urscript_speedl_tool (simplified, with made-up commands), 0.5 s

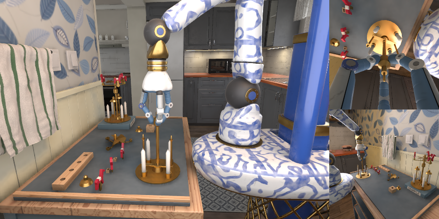R -24 180 580, -2 100 0, 95 1 -32, 18, tips 0 -17 146, 15 9 146, -14 8 146. Camera 1191, 0 25 97, 100 1 0

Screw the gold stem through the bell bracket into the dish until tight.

speedl(in_tool([0.000, 0.001, 0.011, -0.01, -0.01, -0.87]), a=5)
rq_move(248)
set_thumb([0.000, 0.000, 0.000])
set_index([0.000, 0.000, 0.000])
set_middle([0.000, 0.000, 0.000])
